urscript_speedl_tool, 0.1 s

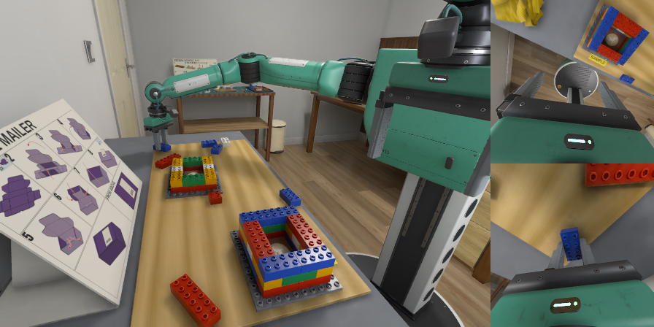R -325 357 922, 0 100 0, -39 0 -92, 30. L 229 130 289, 0 100 0, -51 0 86, 110. Base. Camera 389, 1 42 91, 100 -3 0

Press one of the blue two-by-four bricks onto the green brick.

speedl(in_tool([0.088, 0.056, -0.157, 0.04, -0.02, -0.46]), a=5) # right
rq_move(255) # right
speedl(in_tool([0.000, 0.000, 0.000, 0.00, 0.00, 0.00]), a=5) # left
rq_move(0) # left
set_base([0.000, 0.000, 0.00])
